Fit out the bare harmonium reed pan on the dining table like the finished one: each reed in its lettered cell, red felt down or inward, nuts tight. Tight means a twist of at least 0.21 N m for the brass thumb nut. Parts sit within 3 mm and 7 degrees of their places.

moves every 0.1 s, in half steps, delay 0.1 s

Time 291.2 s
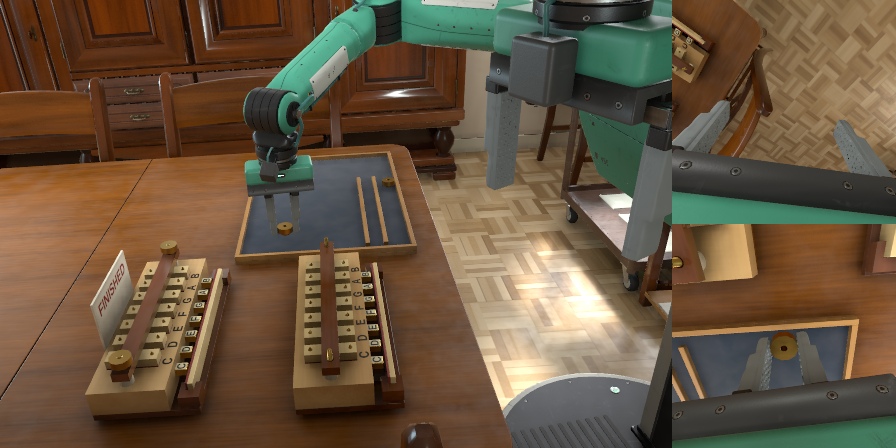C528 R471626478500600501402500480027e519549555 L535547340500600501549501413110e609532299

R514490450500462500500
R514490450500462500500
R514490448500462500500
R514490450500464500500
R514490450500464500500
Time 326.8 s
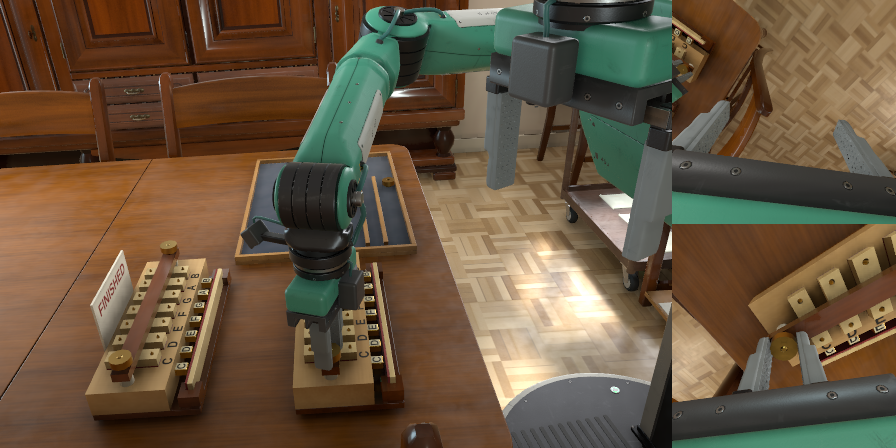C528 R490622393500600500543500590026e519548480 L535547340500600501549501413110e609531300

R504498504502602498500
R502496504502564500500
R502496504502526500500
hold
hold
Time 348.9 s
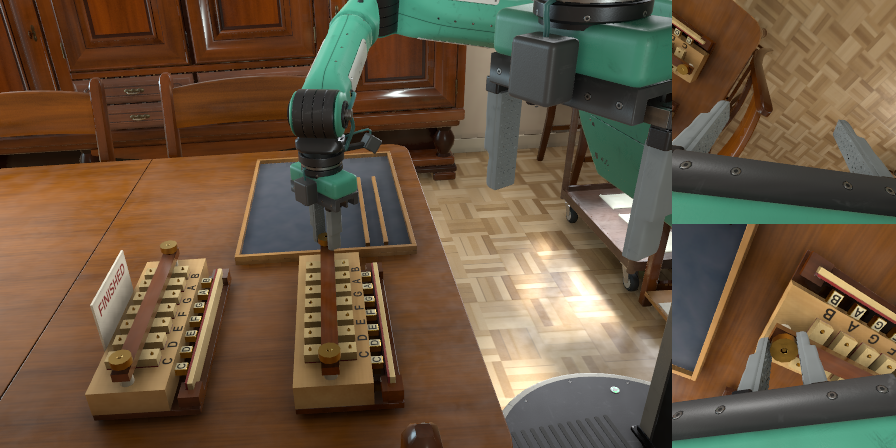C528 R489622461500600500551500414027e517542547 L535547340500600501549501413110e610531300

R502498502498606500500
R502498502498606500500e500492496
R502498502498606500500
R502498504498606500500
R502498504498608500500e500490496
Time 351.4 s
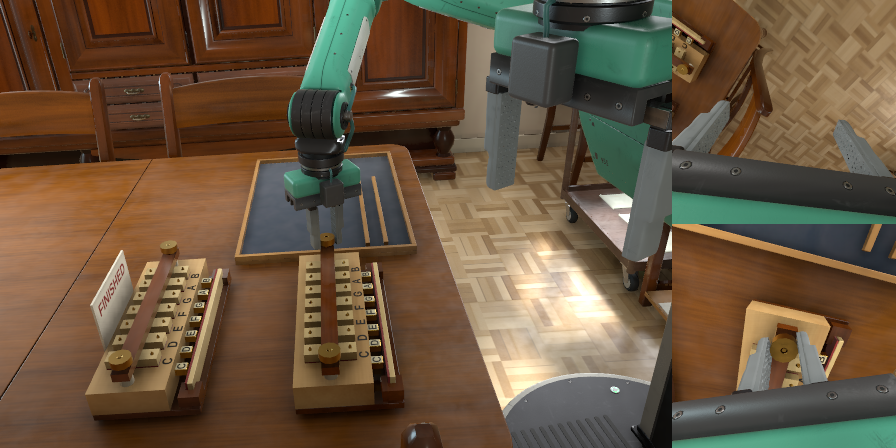C528 R489623461499600500596501528027e519524538 L535548340500600501549501413110e610531300

hold
hold
R504498502500500500510
R504498502500500500508
hold
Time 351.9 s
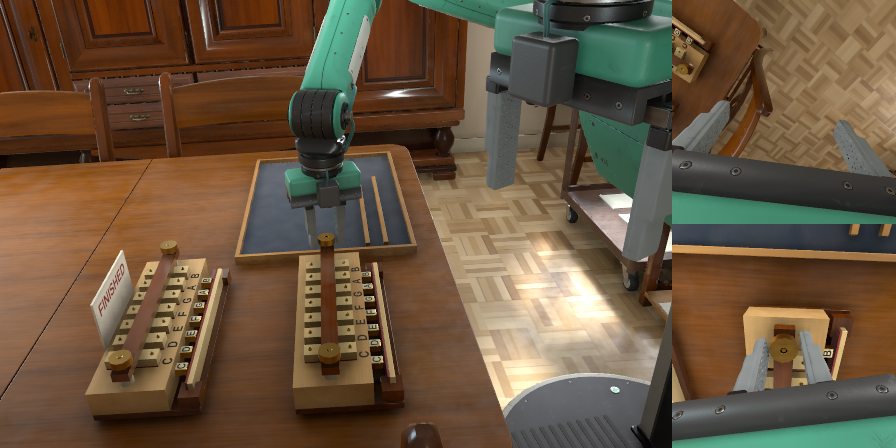C528 R489623461499600500597501523035e519524538 L535547340500600501549501413110e610531300

hold
R502498502500474500500
R502498502500432500500
R502500502500404500500
R502500502500394500500e494524508
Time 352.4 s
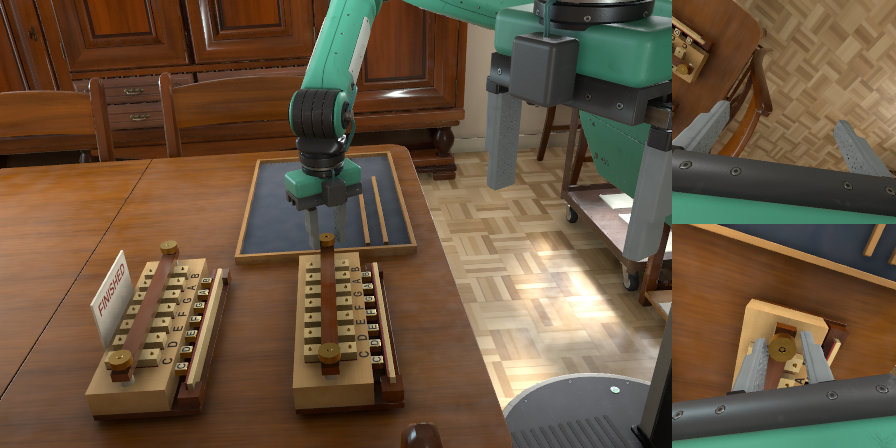C528 R489622461500600500584500554035e519525539 L535547340500600501549501413110e609531300

R502498502500394500500
R502498500500392502500
R500498502500394502500
R500498502500394500500e498514506
R502498502500394500500
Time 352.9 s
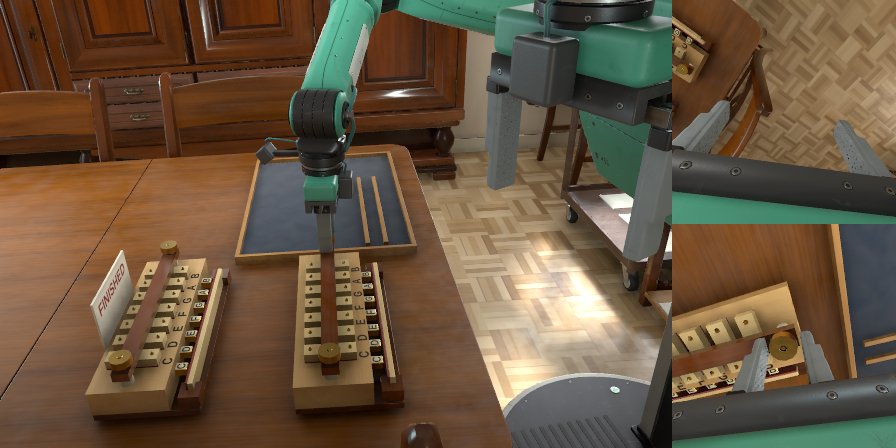C528 R489623461500600500490500599035e518531543 L535548340500600501549501413110e610531299

R502498502500392502500
R502500502500394502500
R502500502500394500500
R502498502502392500500e498512502
R500498502500394502500
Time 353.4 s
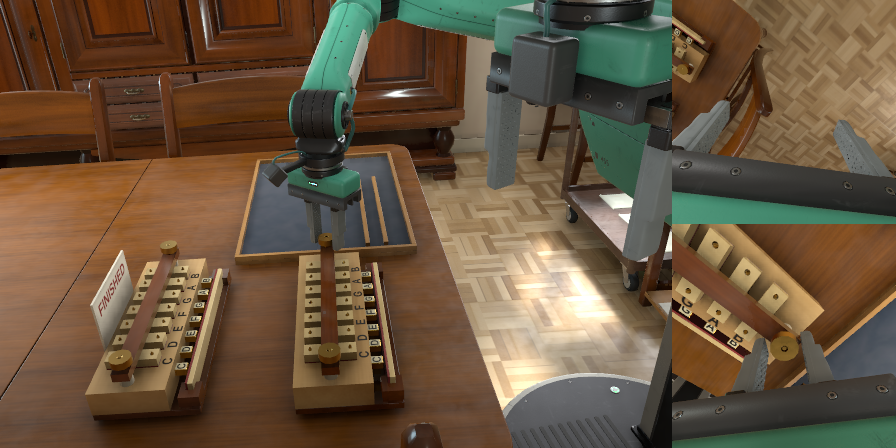C528 R489623461500600500410500544035e517536545 L535547340500600501549501413110e610531300

R502498502500394502500
R502498502500394500500e498512502
R502498502500394500500
R502498502502394502500
R502500502502394502500
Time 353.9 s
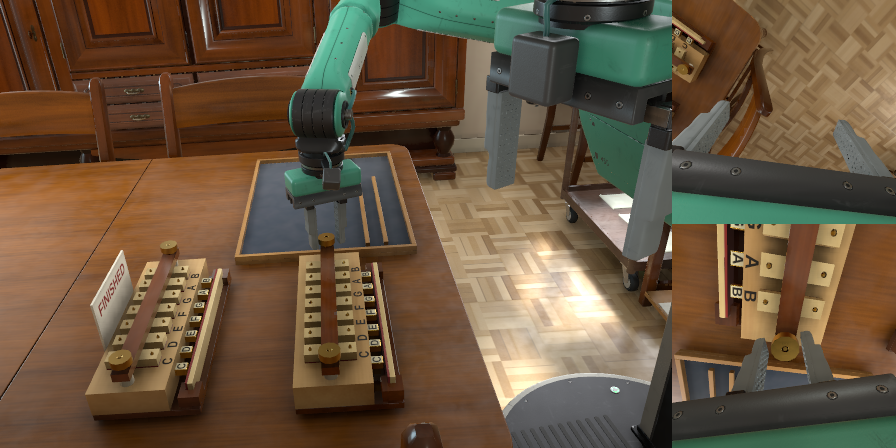C528 R489622461500600500410500456035e517538546 L535547340500600501549501413110e609531300

R502498502500394500500e498510500
R500498502500394500500
R500498502500394500500
R502500502500394500500
R502500502502394502500e498508498
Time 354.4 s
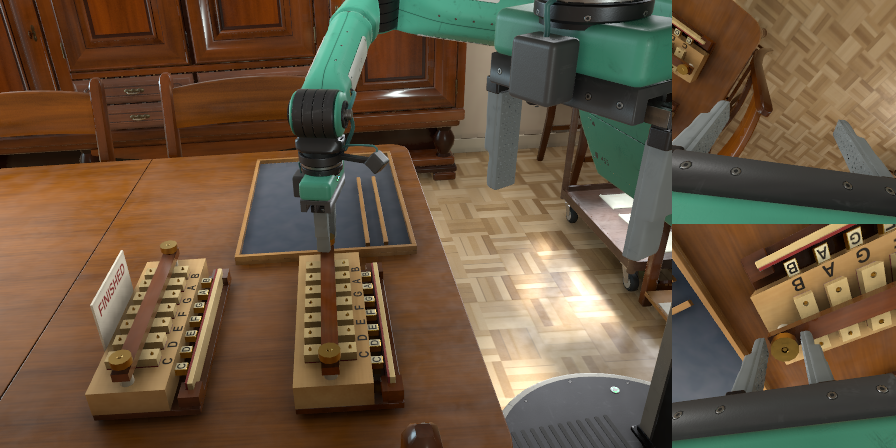C528 R489622461500600500488500401035e517541547 L535547340500600501549501413110e610531300

R502498502502392502500
R502496500500394500500
R502498502500418500500
R502500504500460500500
R502500502500490500500
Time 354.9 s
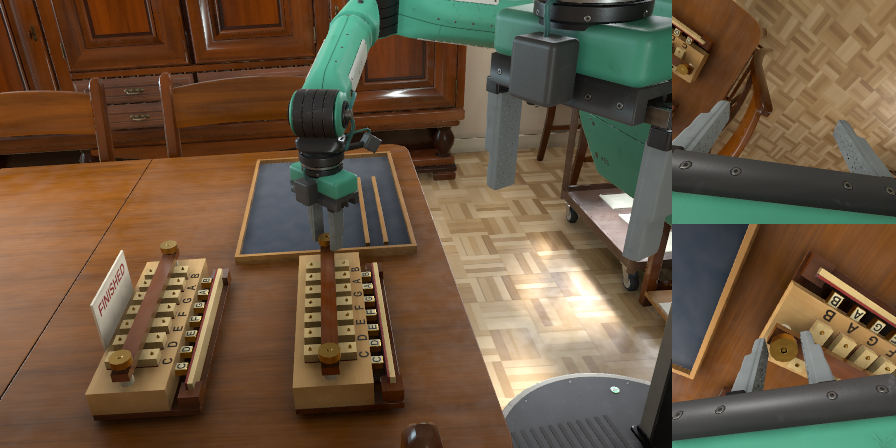C528 R489623461500600500569500428035e517544548 L535547340500600501549501413110e610531299

hold
hold
R502498502500502500465
hold
hold
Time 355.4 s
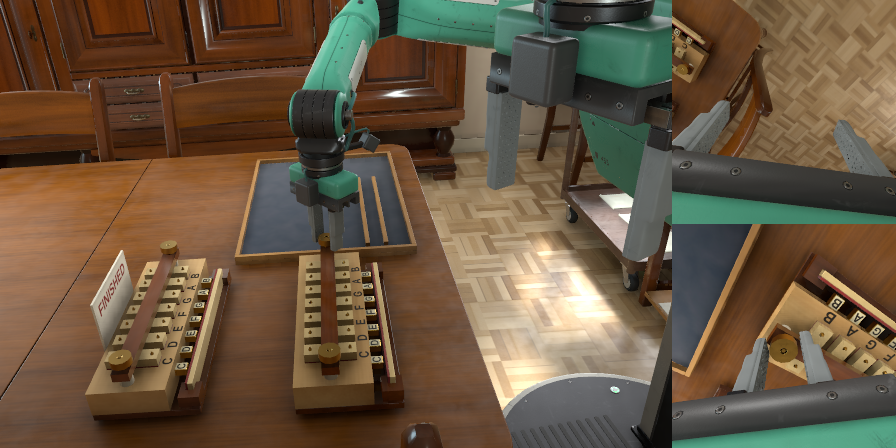C528 R489623461500600500569500428027e516544547 L535547340500600501549501413110e610531299

hold
R502498502500506500500e500496498
R502498502500544500500e500492496
R502498502500586500500
R502498502498602500500
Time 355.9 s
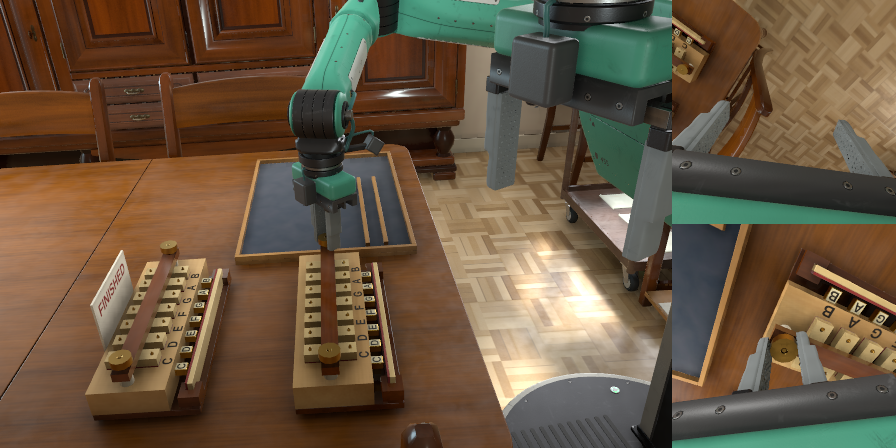C528 R489623461500600500542500409026e517543547 L535548340500600501549501413110e609531300

R502498502498604500500e500490496
R502498502498606500500
R502498502498608500500
R502498504498608500500
R502498504498606500500e500492496
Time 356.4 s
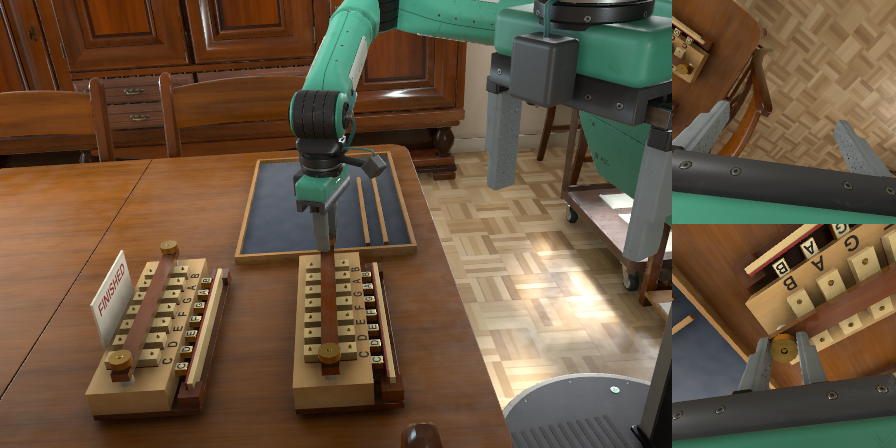C528 R489623461500600501455500411026e517541546 L535548340500600501549501413110e610531300

R502498504498606500500
R502498504498606500500e500490494
R502498504498608500500
R502498504498606500500
R504498506500608500500e500490494
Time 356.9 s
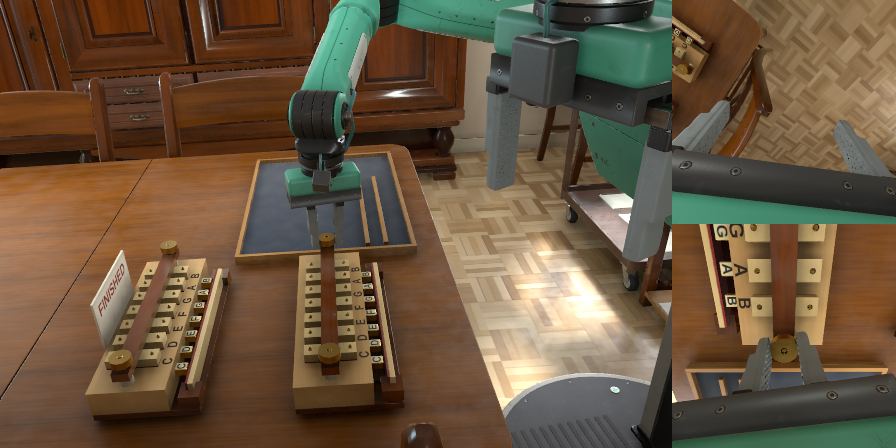C528 R489623461500600500400500491026e517538545 L535548340500600501549501413110e610531300

R504498506500606500500
R504498506500606498500e500486490
R504498504500606498500
R506498504500606498500
R506498504498608498500
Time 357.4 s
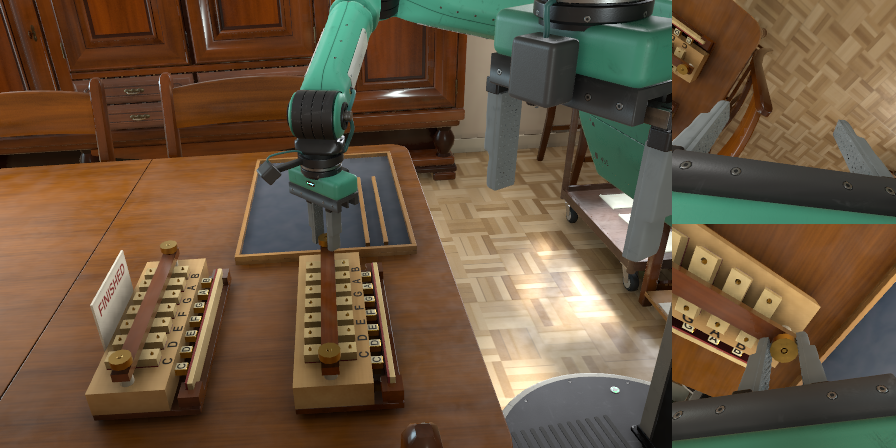C528 R489623461499600500446500584026e517534543 L535548340500600501549501413110e610531300

R506498504498608500500e502482492
R506498504500606498500
R506498504500606498500
R504498502498608498500
R504498502498608498500e502482486
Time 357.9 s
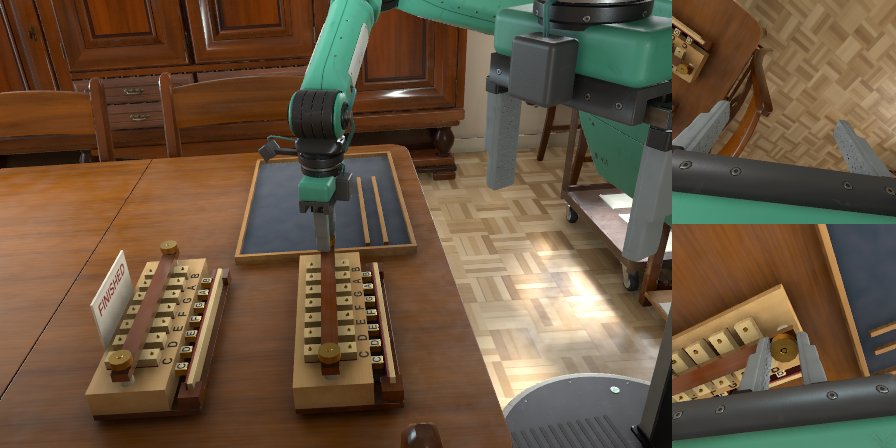C528 R489623461499600500534500594026e518530542 L535548340500600501549501413110e610531300

R504498502498606500500
R504498502500606500500
R504498502498598500500
R504498502498562500500
hold
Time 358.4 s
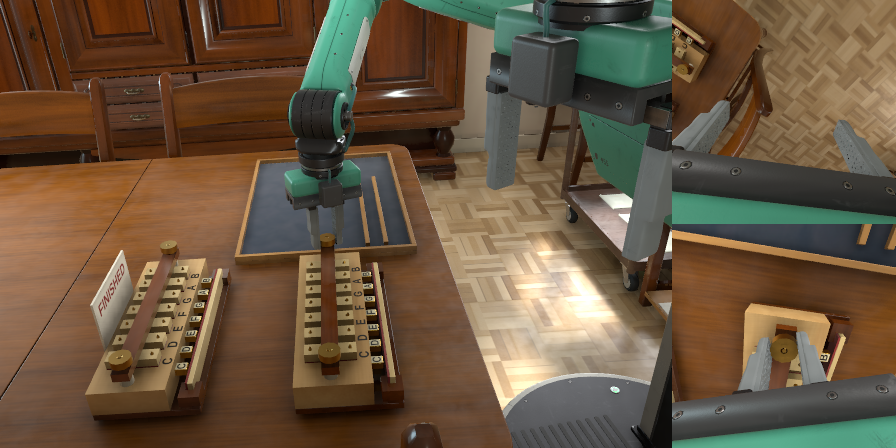C528 R489623461499600500597501525026e519524539 L535548340500600501549501413110e609532300

R504498500500504500500
hold
hold
R504498500500498500510
R504498500500498500508
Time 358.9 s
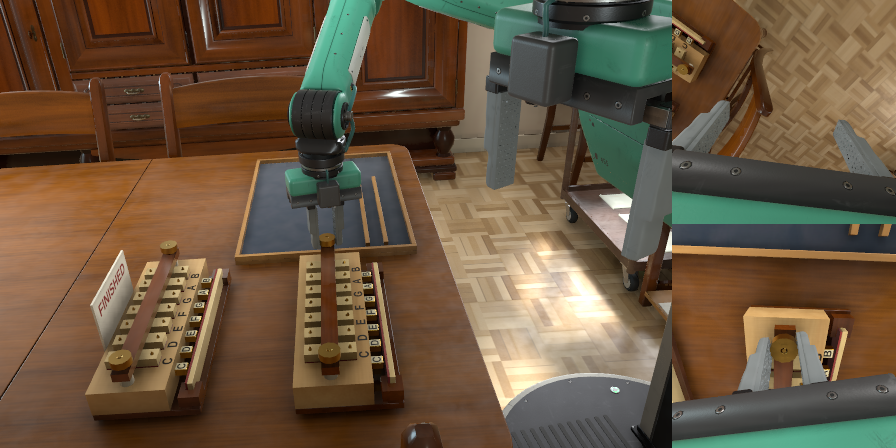C528 R489623461499600500597500523030e519524539 L535547340500600501549501413110e609531300

hold
hold
R500498504500492500500
R500498504500456500500
R502498502500416500500
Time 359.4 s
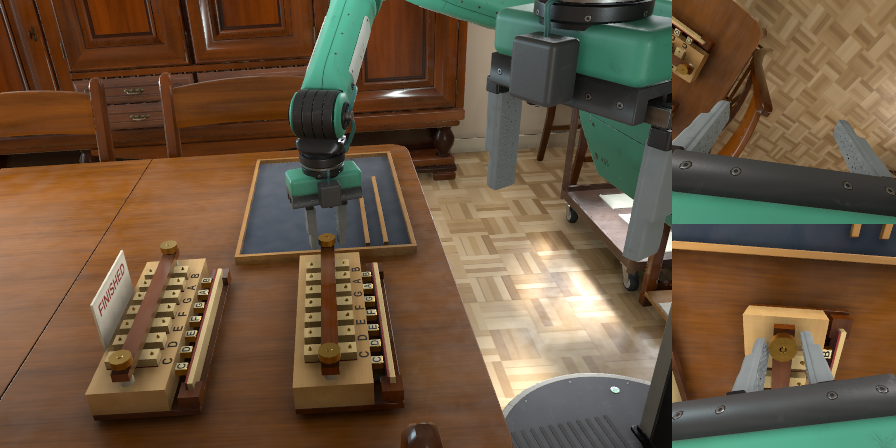C528 R489623461500600500593500537034e519525539 L535547340500600501549501413110e609531300

R502498502500396500500e494522506
R500498502500394500500
R502498502500394502500
R502500502500394502500
R502498502500394500500e496516502
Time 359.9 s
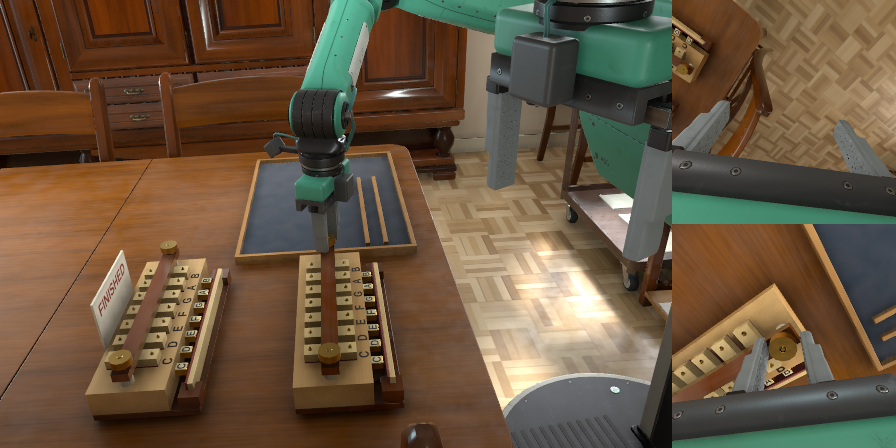C528 R489622461500600500529500596034e518530542 L535548340500600501549501413110e610531300

R502498502500394500500
R500498502500394502500
R500500502500394502500
R502498502500394500500
R502498502500392500500e498512502
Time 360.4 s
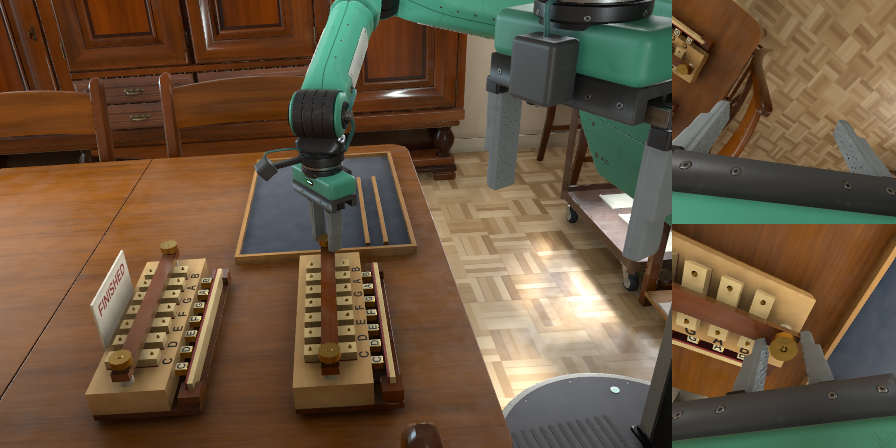C528 R489623461500600500428500569034e517535544 L535547340500600501549501413110e610531300

R502498502500392502500
R502498502500394502500
R502500502502394500500
R500498502502394500500e498512502
R502498502500394500500
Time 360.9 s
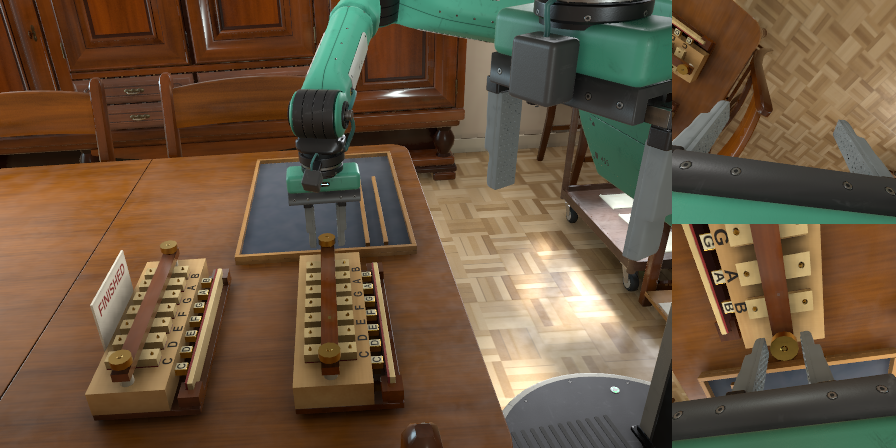C528 R489623461500600500403500476034e517538545 L535547340500600501549501413110e610531300

R502498502500394500500
R502500502500392502500e498510500
R500498502500394502500
R502498502500394500500
R502498502500394500500
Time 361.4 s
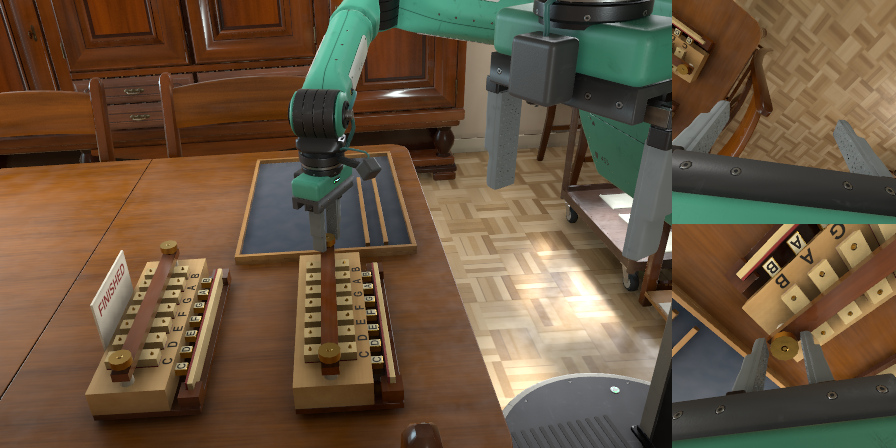C528 R489622461499600500459500409034e517540546 L535547340500600501549501413110e610531299

R502498502502394500500e498508498
R502498502502392502500
R502498500500392502500
R502500502500400500500e498506496
R502500502500438500500
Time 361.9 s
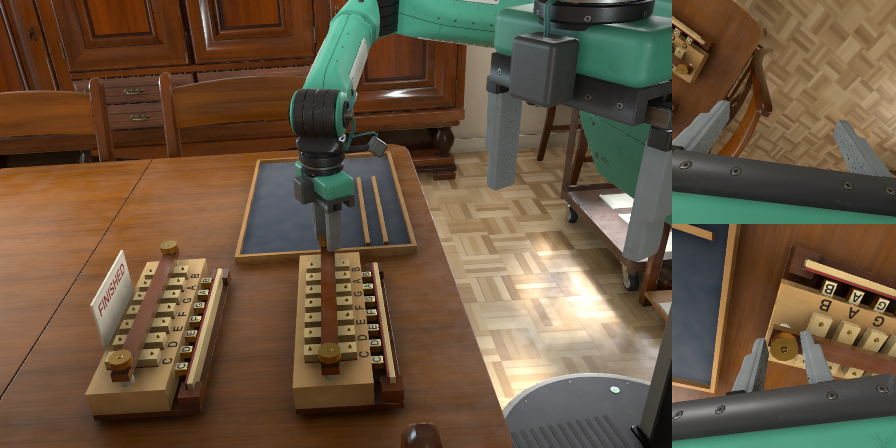C528 R489622461500600500555500417034e517543547 L535548340500600501549501413110e610531299

hold
hold
R500498502500500500500
R500498502500500500465
R502498502
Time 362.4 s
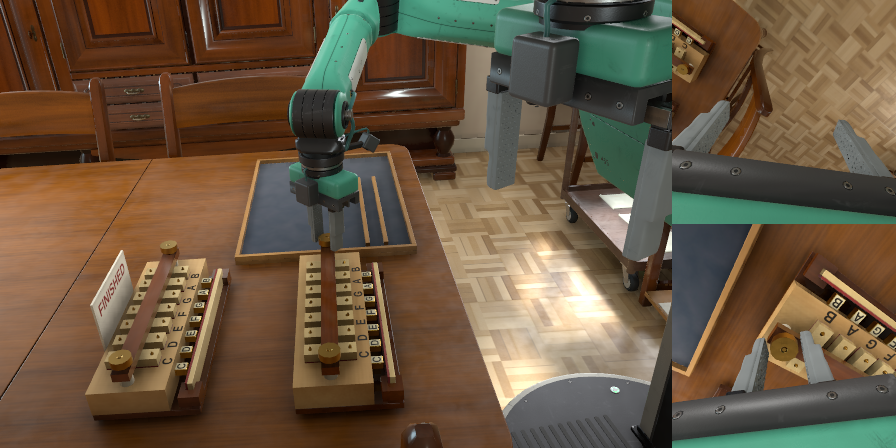C528 R489623461500600500569500428032e517543547 L535547340500600501549501413110e610531300

hold
hold
R502498502500524500500
R502498502500566500500
R502498502500596500500
R502498502500606500500
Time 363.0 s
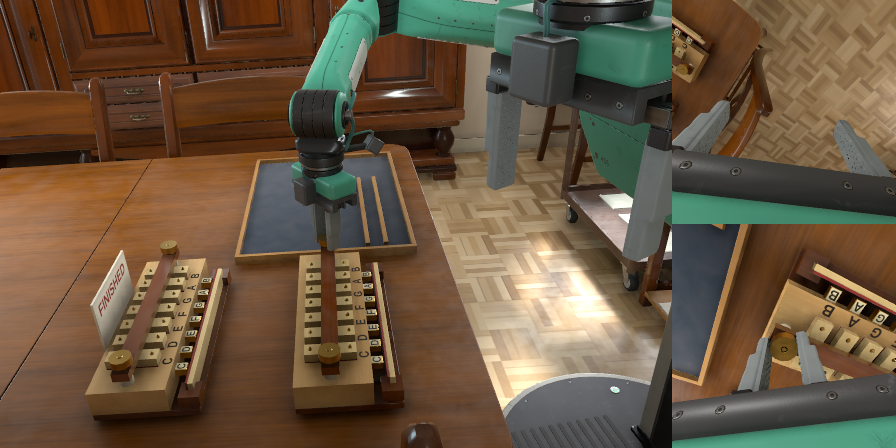C528 R489623461500600500551500414026e517543547 L535547340500600501549501413110e610531300

R502498502498606500500e500492496
R502498502498606500500
R502498502498606500500
R502498502498608500500e500490496
R502498502498608500500
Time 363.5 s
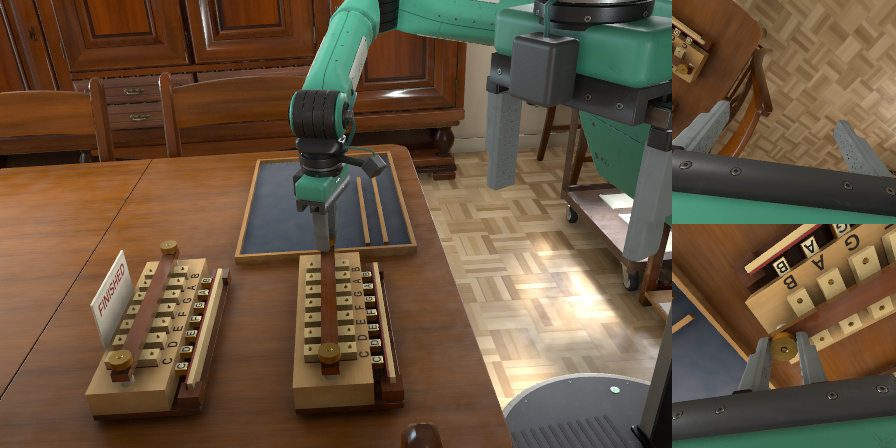C528 R489623461499600501455500411026e517541546 L535548340500600501549501413110e610531300

R502498502498606500500
R502498502498606500500e502490500
R502498502498608500500
R502498502498608500500
R502498502498608500500e502488498
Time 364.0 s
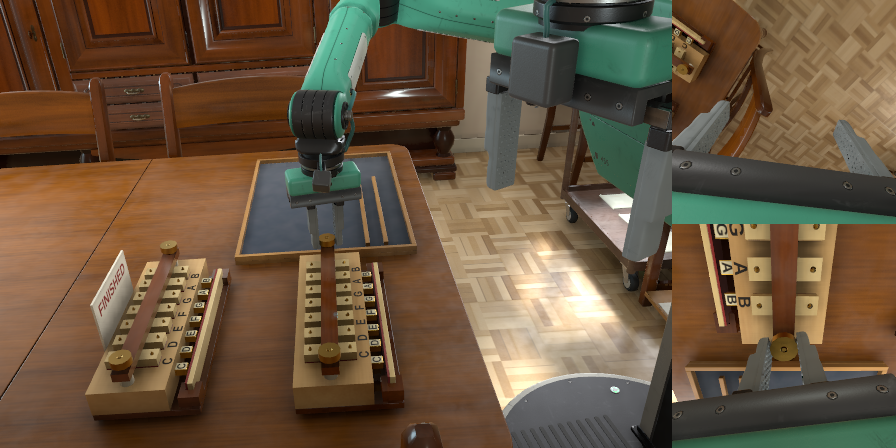C528 R489623461500600501400500501026e517537545 L535548340500600501549501413110e610531300

R502498502498606500500
R502498502498606500500
R502498502498606500500e500488492
R502498502498606500500
R504498502498606498500
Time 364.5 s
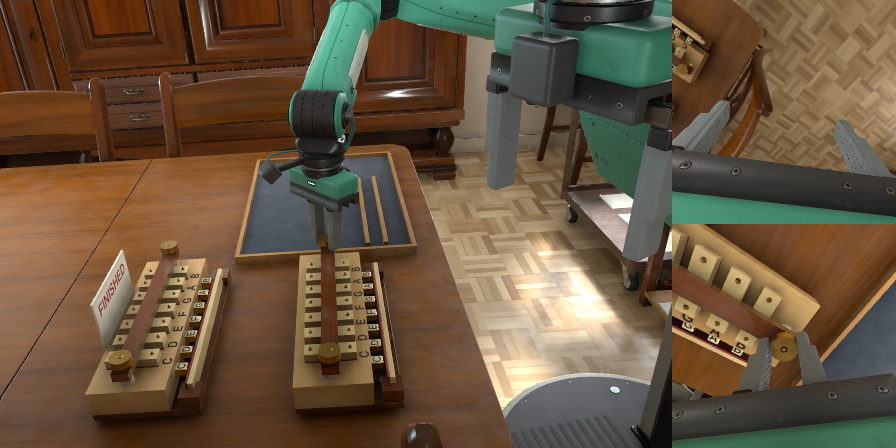C528 R489623461499600500439500579026e517534544 L535547340500600501549501413110e609531300

R504498502498606498500e500486488
R504498502498608498500
R504498502498608500500
R504498502498608500500
R504498502498606498500
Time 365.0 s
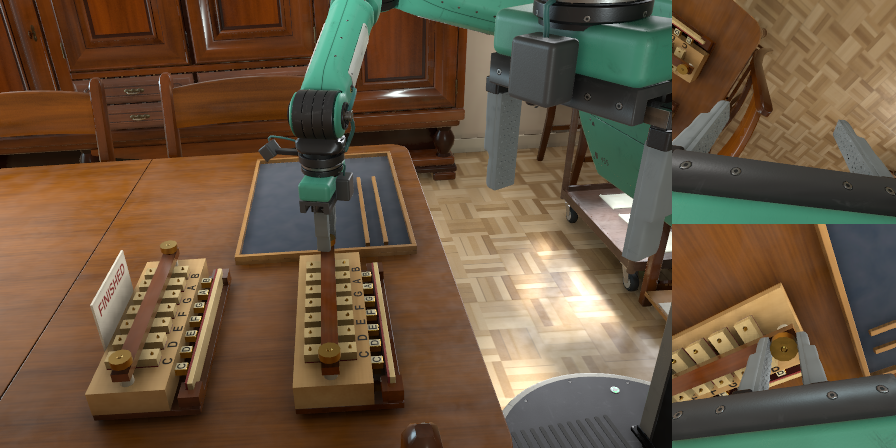C528 R489623461499600500534500594026e518530542 L535548340500600501549501413110e610531300

R504498502498606498500e502482486
R504498502498606500500
R504498502500582500500
R502498502500540500500
hold
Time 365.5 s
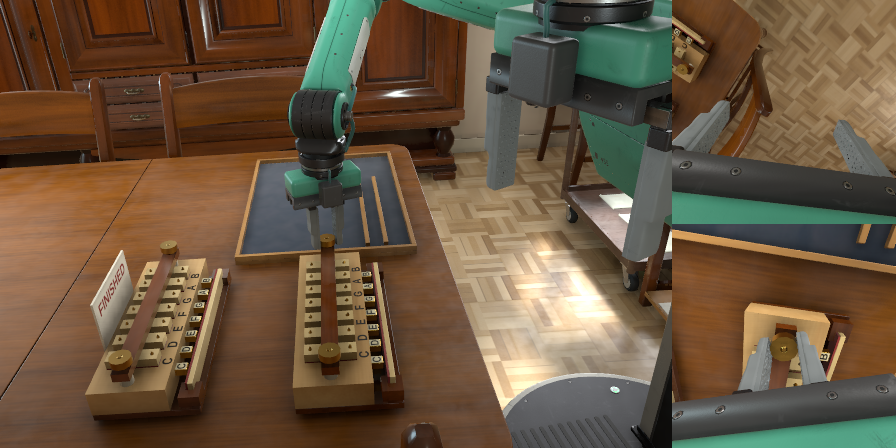C528 R489623461500600500597500525026e519525539 L535548340500600501549501413110e610531300

hold
R504498502500500500510
R504498502500500500508
R502498502500492500500
R500498502500456500500
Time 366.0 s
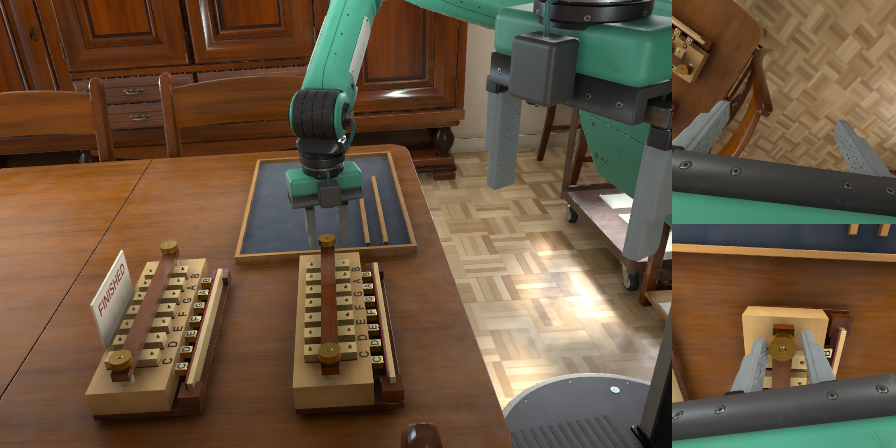C528 R489623461500600500597500524036e519524539 L535547340500600501549501413110e609531300

R500498502500416500500
R500498502500398500500
R502498502500394502500e496518508
R502498504500394502500
R502498502500396500500
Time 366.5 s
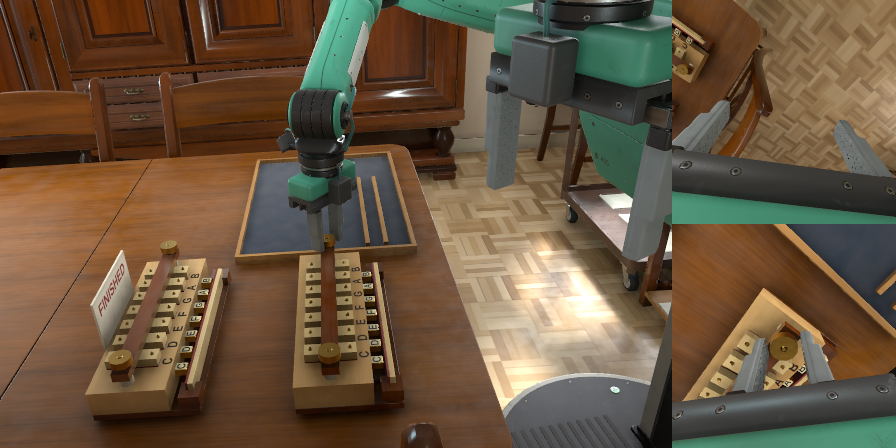C528 R489623461500600500557500582034e518529541 L535547340500600501549501413110e609531300

R502500502500394500500
R500498502500394502500e498516504
R502498502500394502500
R502498502500394500500
R502498502500394500500
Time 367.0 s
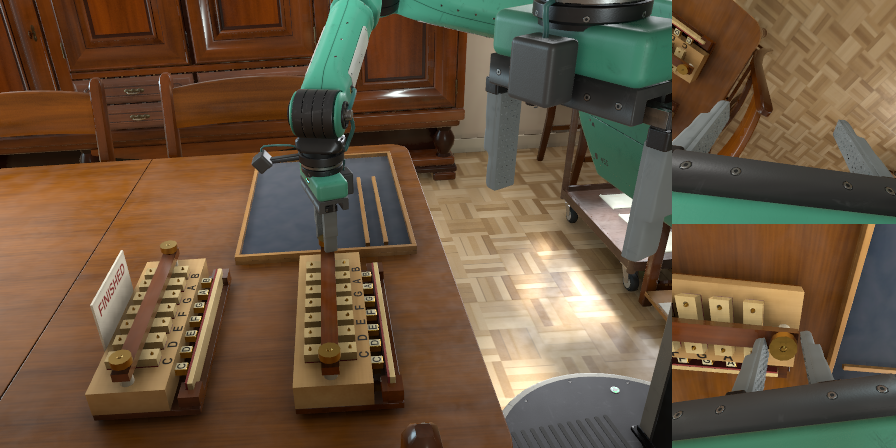C528 R489622461500600500453500588034e517534544 L535548340500600501549501413110e609532300

R502498502500394502500e498510502
R502498502500394502500
R502500502502396502500
R502500502502394500500
R500498502500394500500e498512502
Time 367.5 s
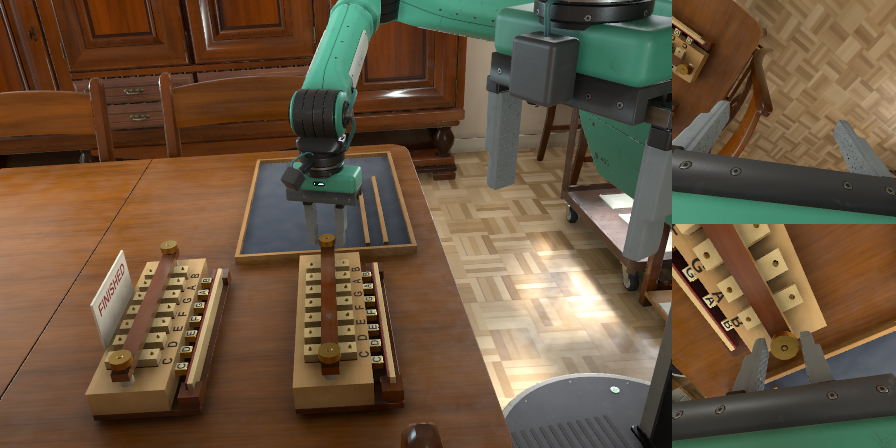C528 R489623461499600500402499518034e517537545 L535547340500600501549501413110e610531300

R500498502500396500500
R502498502500394500500
R502498502500394500500
R502498502500394502500e498508498
R502498502500394502500
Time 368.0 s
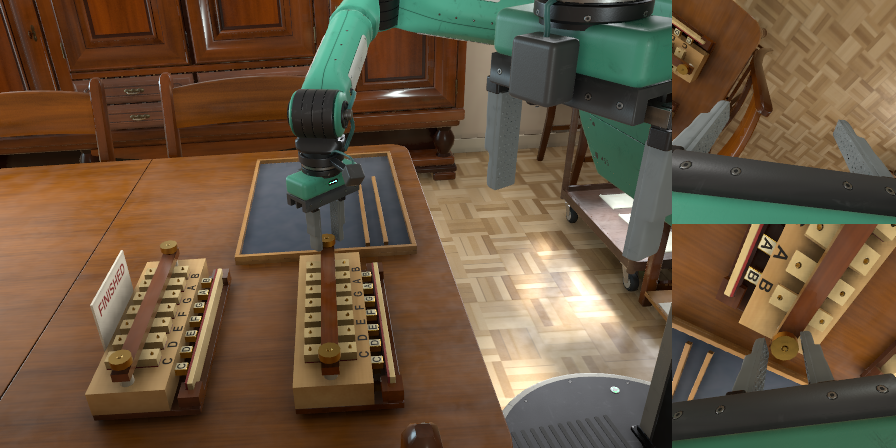C528 R489622461500600500439500420034e517540547 L535547340500600501549501413110e610531300

R502498502500394500500
R502500502502396500500
R502500502502396502500e498510498
R502498500500394502500
R500498502500402500500e498506496
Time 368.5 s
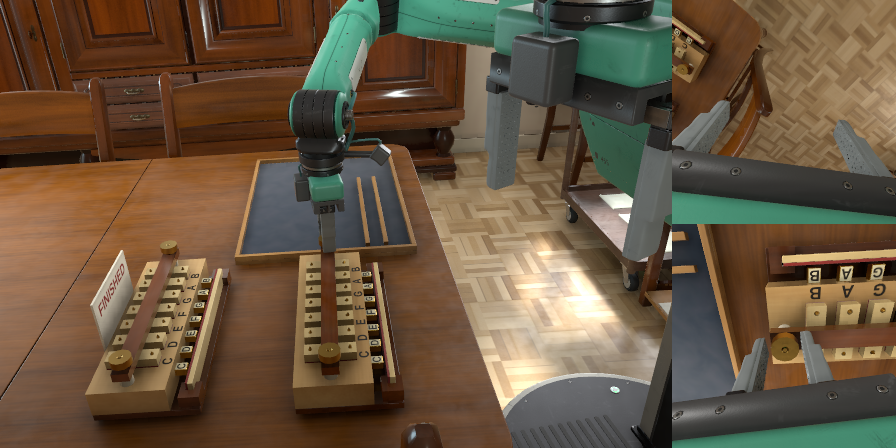C528 R489623461499600500534500406034e517543547 L535548340500600501549501413110e610531300

R502498502500438500500
R502498502
R502498502500496500500
hold
R500500502500500500465
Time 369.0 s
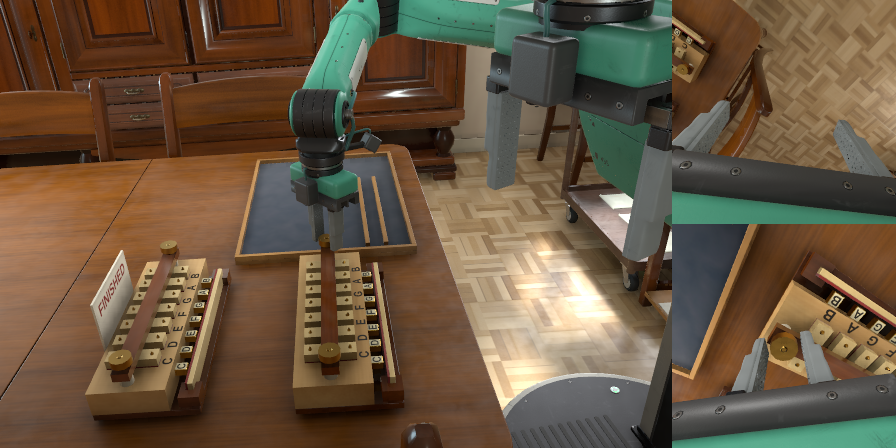C528 R489622461500600500566500425034e517543547 L535547340500600501549501413110e609531300

hold
R502498502
hold
R502498502500526500500
R502498502500568500500
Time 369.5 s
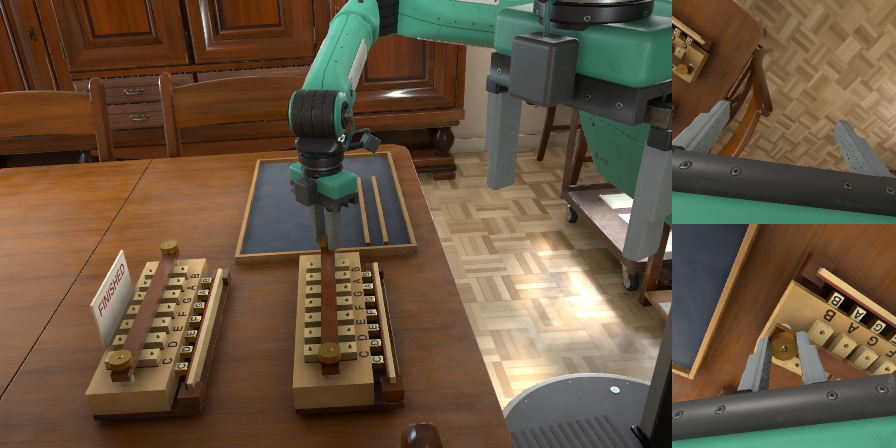C528 R489623461500600500565500424027e517543547 L535548340500600501549501413110e609531300

R502498502500598500500
R502498502500608500500e500490496
R502498502498610500500
R502498502498610500500
R502498502498608500500e500490496
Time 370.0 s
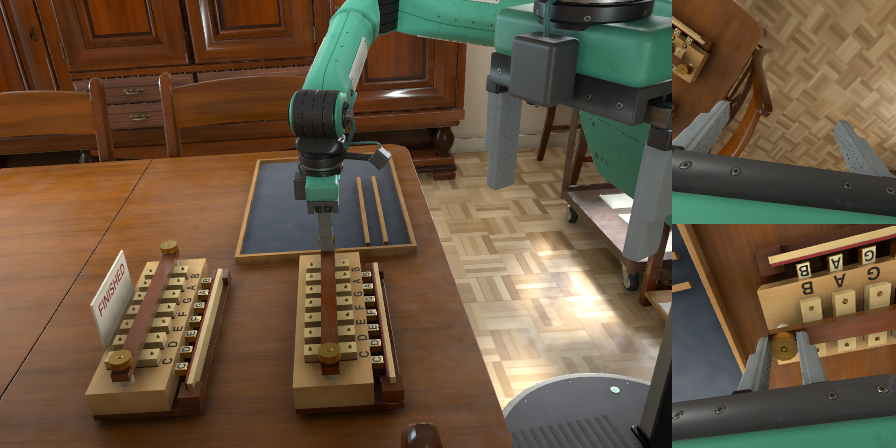C528 R489623461500600500478500403027e517541546 L535548340500600501549501413110e609531300

R502498502498608500500
R502498502498608500500
R502498502498608500500e500492496
R502498504498610500500
R502498504498610500500
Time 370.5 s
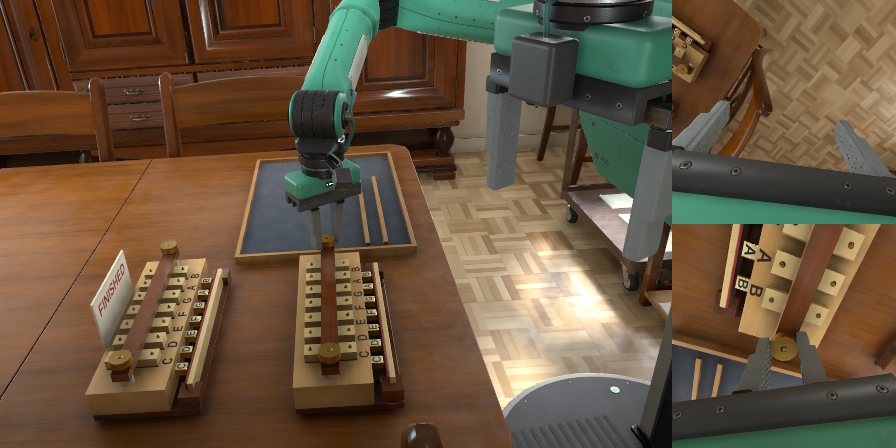C528 R489623461500600501409500459027e517539545 L535547340500600501549501413110e610531299

R502498504498608500500e502488498
R502498504498608500500
R502498504500610500500
R502498504500610500500e500486490
R504498502500608500500
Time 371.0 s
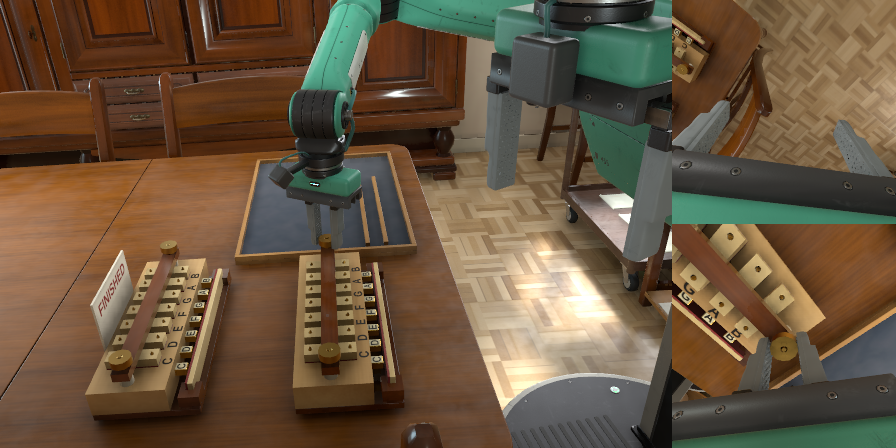C528 R489623461499600500424500565027e517535544 L535548340500600501549501413110e610531300

R504498502500608498500
R504498502498608498500
R504498502498608500500e502482492
R504498502498608500500
R504498502498608498500
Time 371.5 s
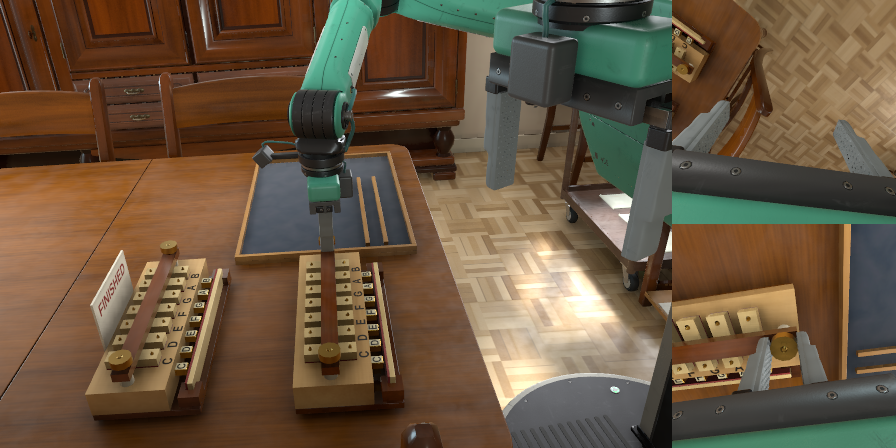C528 R489623461499600500516500599027e518530542 L535547340500600501549501413110e610531300

R504498502498610498500
R502498502500610498500e502480486
R502498504500586500500
R502498504500542500500
hold
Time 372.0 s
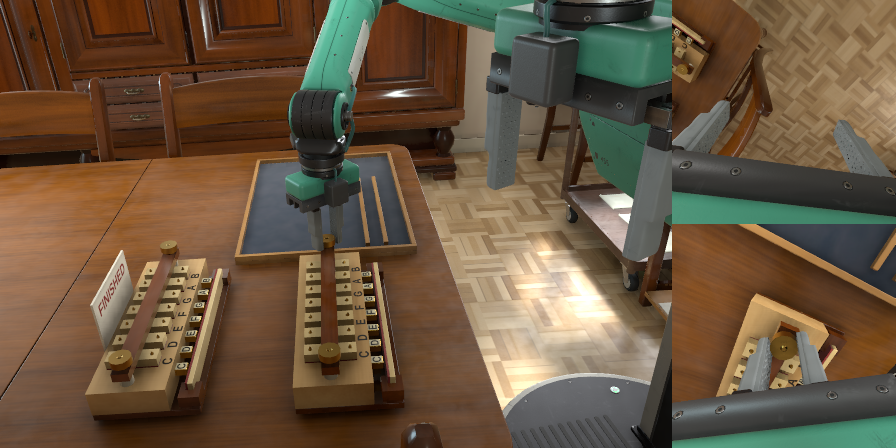C528 R489623461499600500586501551027e518526540 L535548340500600501549501413110e610531300

hold
hold
R502498504500502500510
R502498504500502500508
R502496502500500500500
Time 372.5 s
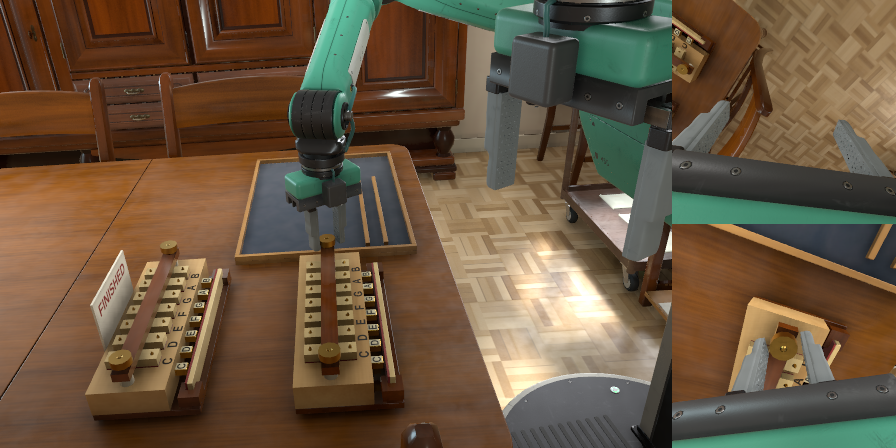C528 R489623461500600500587500549036e518527540 L535547340500600501549501413110e609531300

hold
R502490502
R502478502
R502460502
R502444502
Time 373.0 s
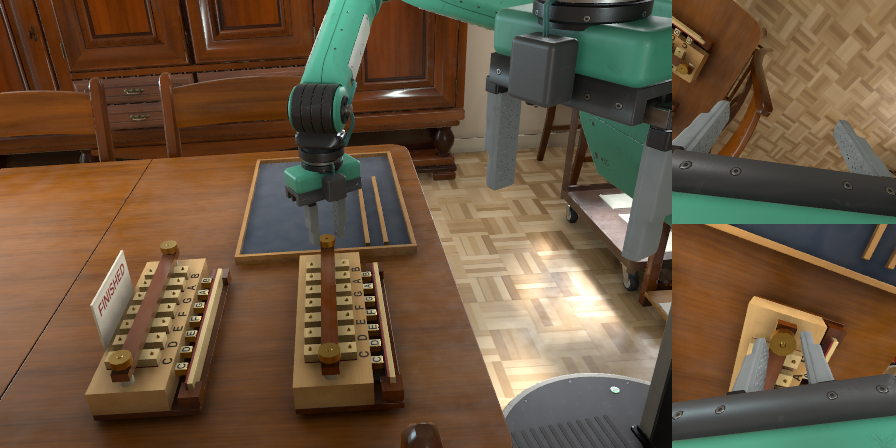C528 R489619461500600500587500549034e519525541 L535548340500600501549501413110e609531300

R506436502
R510430502
R522432503
R538436503
R542448503500500500540
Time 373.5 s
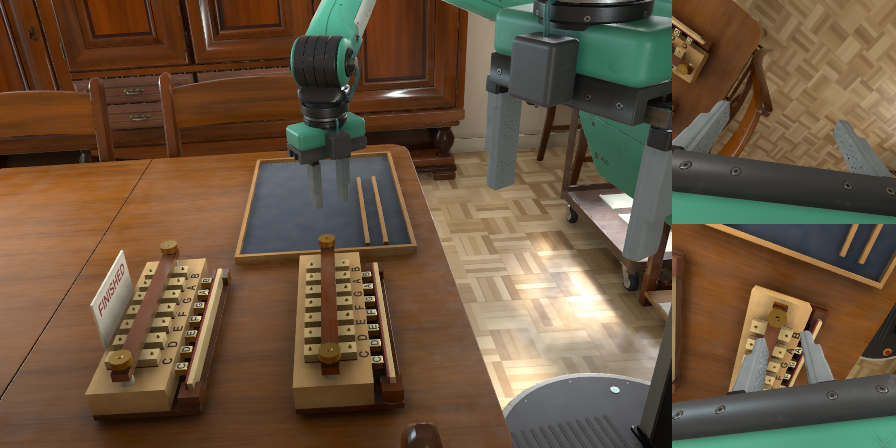C528 R494600461500600500587500549034e524516545 L535548340500600501549501413110e610531300

R536466503500500500540
R522482503500500500540
R512490502500500500540
R508494502500500500540
R504498502500500500540
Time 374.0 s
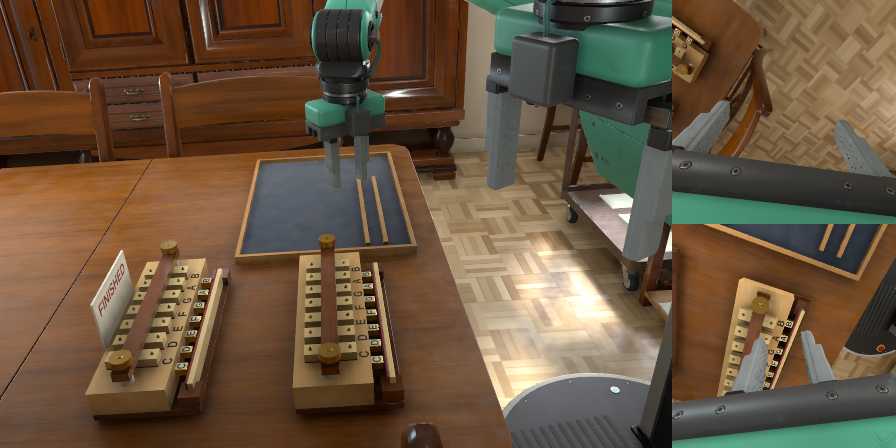C528 R499595462499600500587501549058e526512547 L535548340500600501549501413110e609531300

R502498502500500500540
R502498502500500500534
hold
hold
hold
